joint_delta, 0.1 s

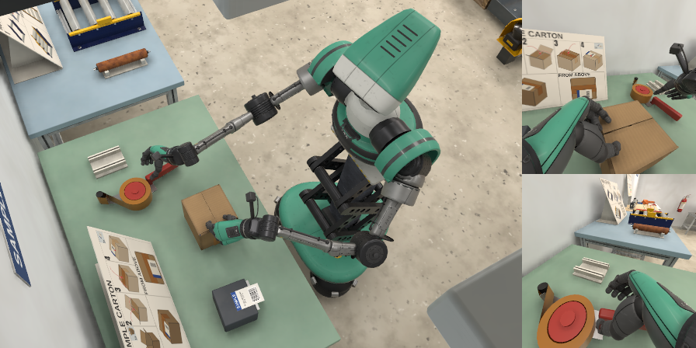R joints 66 10 -32 53 -13 -85 116, 744 -267 89, 54 1 -84, 3 -100 0, 50, tips 15 15 124, 21 79 125, 4 80 125, -12 80 122, -27 82 109. L joints 53 30 -37 92 59 -57 46, 620 42 140, -3 -68 -74, -100 5 -1, 23, tips 15 -21 125, 15 -74 126, 6 -43 74, -9 -41 66, -21 -39 60. Torso joints 223. Base. Camera 876 684 1577, -28 -44 -86, -88 47 5

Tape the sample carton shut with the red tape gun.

R491525498525514491501501t500499500i500499500m500500500r500500500 L505481486489488502499505t495505499i500500499m500500500r500500500l499500499 B501502508
